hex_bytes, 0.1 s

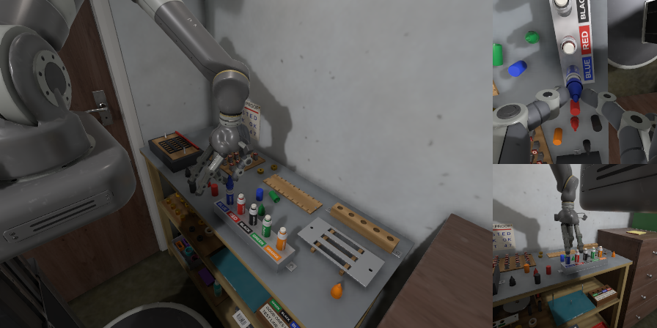R -43 438 589, -4 100 -3, -86 -4 -50, 13, tips 0 -19 176, 30 108 169, 0 18 178, -30 109 169. Base. Camera 584, 1 55 83, 100 -2 0

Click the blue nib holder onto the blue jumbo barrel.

8017FE833800800800FFF800800800800800800800800800800800800800800800
